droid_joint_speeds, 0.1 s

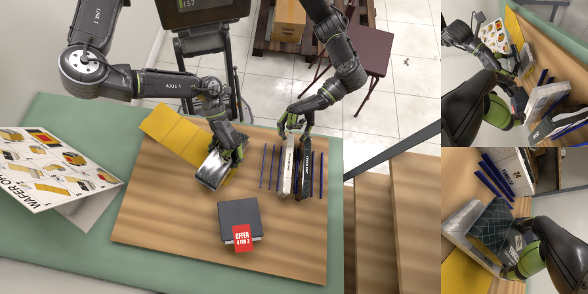R joints 89 18 -119 110 25 -70 62, 486 -33 88, 39 -38 -84, 71 70 1, 75, tips 14 3 125, 24 93 126, 6 93 125, -10 43 56, -22 42 51. L joints 16 40 -11 105 89 -68 -112, 485 190 137, 70 -31 -64, 39 92 -2, 39, tips 15 -19 124, 24 -74 126, 6 -74 126, -10 -40 66, -21 -39 60. Torso joints 457. Base. Camera 737 -72 797, -37 5 -93, 20 98 -2

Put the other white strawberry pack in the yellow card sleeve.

[-0.02, -0.02, -0.01, -0.01, 0.01, -0.03, 0.00, 0.38, 0.000, 0.000, 0.000, 0.000, 0.000, 0.000, 0.000, 0.000, 0.000, 0.000, 0.000, 0.000, 0.000, 0.000, 0.000, -0.02, 0.00, -0.01, 0.00, -0.02, 0.01, -0.03, 0.59, 0.000, 0.000, 0.000, 0.000, 0.000, 0.000, 0.000, 0.000, 0.000, 0.000, 0.000, 0.000, 0.000, 0.000, 0.000, 0.008, 0.000, 0.000, 0.00]
